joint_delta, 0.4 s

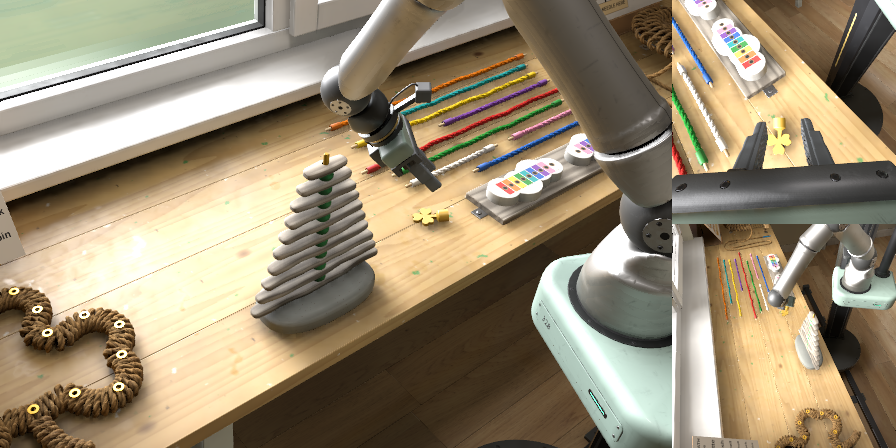R joints 41 39 -12 111 -23 65 -27, 196 -348 871, -68 10 -73, 15 99 0, 37. Torso joints 503. Base. Camera 662 573 1617, -24 -72 -65, -96 26 7

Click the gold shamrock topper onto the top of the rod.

R525567496476513459508500 B500500500
